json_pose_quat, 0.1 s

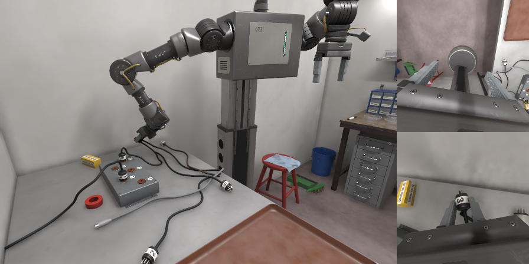R -177 -572 880, -58 -49 -65, -65 76 0, 30. L 379 77 1209, 0 0 -100, 0 -100 0, 110. Base. Camera 955 -633 1283, -89 32 -32, 34 94 -2
{"right": {"position": [-0.177, -0.572, 0.880], "rotation": [0.394, 0.313, -0.852, 0.144], "gripper": 0.030}, "left": {"position": [0.379, 0.077, 1.209], "rotation": [0.000, -1.000, 0.000, 0.000], "gripper": 0.110}, "base": [0.000, 0.000, 0.000]}

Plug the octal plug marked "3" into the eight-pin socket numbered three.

{"right": {"position": [-0.172, -0.572, 0.890], "rotation": [0.382, 0.335, -0.852, 0.127], "gripper": 0.000}}
